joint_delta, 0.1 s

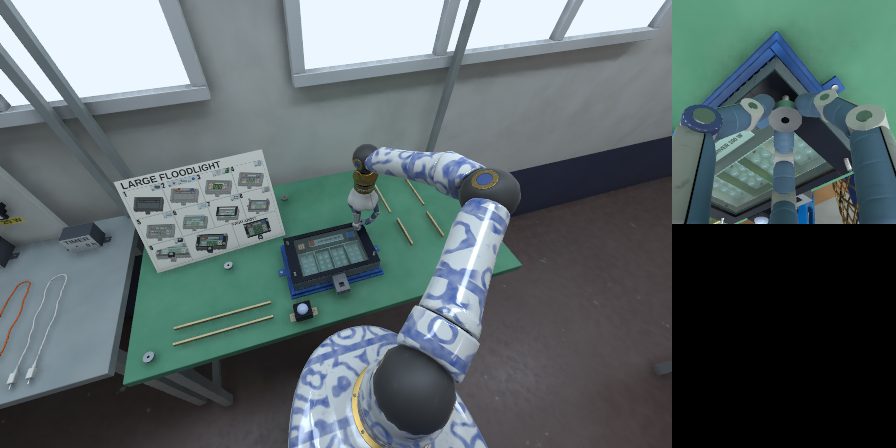R joints 53 69 67 89 -67 69 -172, 565 -125 895, -1 0 -100, -94 -33 1, 20, tips 0 -17 146, 16 9 146, -16 9 146. Torso joints 586. Base. Camera 12 129 1605, 61 -19 -77, -29 -96 0

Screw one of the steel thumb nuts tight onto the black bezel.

R500498500501503501500485t500508496i489493495m510494495 B500500500
